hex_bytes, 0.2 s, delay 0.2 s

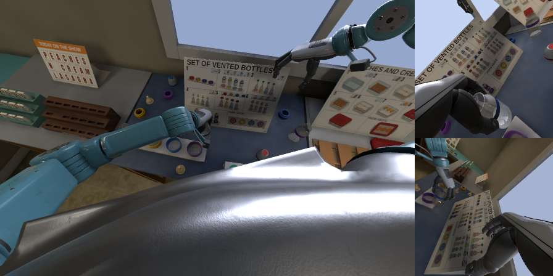R 276 351 382, 0 100 0, -82 0 58, 75, tips 15 2 125, 21 92 126, 4 91 125. L -13 513 278, 1 100 0, -46 0 -89, 51, tips 15 -13 124, 22 -78 126, 4 -78 126. Base. Camera 644, 0 91 42, 100 0 0

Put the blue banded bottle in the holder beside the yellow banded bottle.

8076869157FA80269137F80080080080080080080080080060E93D7E38157FE6EF9FB800800800800800800800800800800800800
